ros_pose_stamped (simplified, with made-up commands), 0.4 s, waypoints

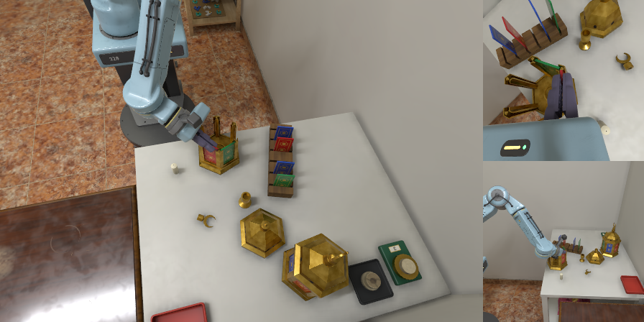R 669 215 122, 51 66 -55, 79 -61 0, 2. Camera 1030 180 707, -45 15 -88, 24 97 5
pose: {position: {x: 0.6694, y: 0.2146, z: 0.1220}, orientation: {x: -0.790, y: -0.390, z: -0.424, w: 0.209}}
gripper: {position: 0.0024}

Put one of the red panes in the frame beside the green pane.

pose: {position: {x: 0.6691, y: 0.2144, z: 0.1151}, orientation: {x: -0.791, y: -0.390, z: -0.423, w: 0.207}}
gripper: {position: 0.0178}
